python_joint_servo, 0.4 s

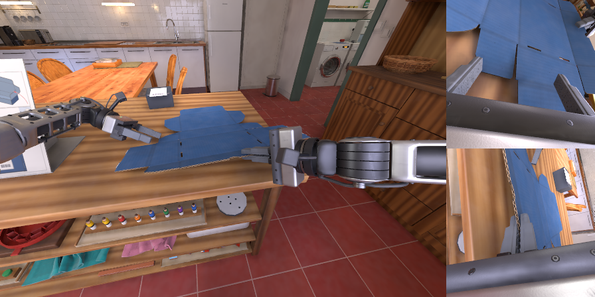R joints 104 61 -112 136 -148 25 -10, 424 -60 85, 56 71 -42, 48 13 87, 3. L joints 85 40 -98 41 -18 89 -71, 560 230 44, -6 -91 -41, -88 -14 45, 110. Torso joints 267. Base. Head 0 38. Camera 126 0 333, 79 0 -61, 0 -100 0
right.servo_j([1.816, 1.059, -1.961, 2.365, -2.579, 0.430, -0.179])
right.gripper.move(0.003)
left.servo_j([1.487, 0.705, -1.715, 0.710, -0.315, 1.558, -1.241])
left.gripper.move(0.110)
torso.move(0.267)
base.move(0.000, 0.000, 0.000)
head.move(0.000, 0.662)

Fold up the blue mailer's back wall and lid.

right.servo_j([1.862, 1.173, -2.000, 2.362, -2.480, 0.347, -0.334])
right.gripper.move(0.000)
left.servo_j([1.488, 0.707, -1.717, 0.714, -0.318, 1.553, -1.240])
torso.move(0.268)
